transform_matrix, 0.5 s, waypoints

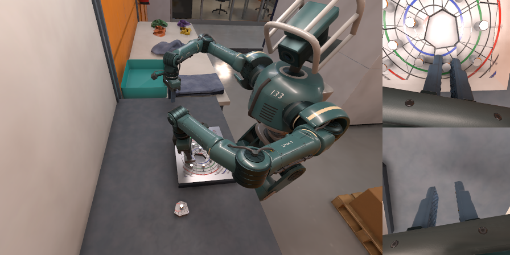R 442 -289 125, 1 1 -100, 25 -97 -1, 26. L 432 53 68, -23 9 -97, 35 94 0, 13. Base. Camera 598 539 693, -23 -70 -68, -96 26 6
right matrix: 0.969 0.247 0.010 0.442 0.247 -0.969 0.010 -0.289 0.012 -0.008 -1.000 0.125; gripper: 0.026
left matrix: -0.911 0.346 -0.227 0.432 0.335 0.938 0.086 0.053 0.243 0.002 -0.970 0.068; gripper: 0.013
base: 0.000 0.000 0.000

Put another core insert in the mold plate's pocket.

left matrix: -0.910 0.346 -0.228 0.432 0.335 0.938 0.086 0.053 0.244 0.002 -0.970 0.058; gripper: 0.000
